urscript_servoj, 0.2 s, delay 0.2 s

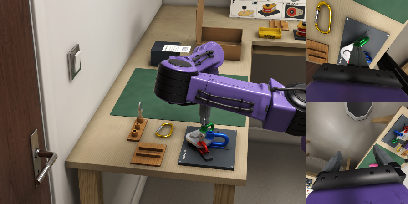R joints 150 37 73 110 101 117 -151, 344 -99 352, 0 0 -100, 0 100 0, 94. L joints 111 58 65 113 -55 -95 -129, 465 236 79, 0 1 -100, -50 -87 -1, 4. Torso joints 762. Camera -700 1032 839, 79 -42 -45, -47 -88 0
servoj([2.6167, 0.6483, 1.2667, 1.9223, 1.7668, 2.0402, -2.6408]) # right
rq_move(0) # right
servoj([1.9342, 1.0040, 1.1276, 1.9712, -0.9522, -1.6527, -2.2522]) # left
rq_move(245) # left
set_torso([0.762])

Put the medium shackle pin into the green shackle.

servoj([1.8764, 1.0100, 1.1819, 1.9648, -0.9594, -1.6843, -2.6060]) # left
rq_move(171) # left
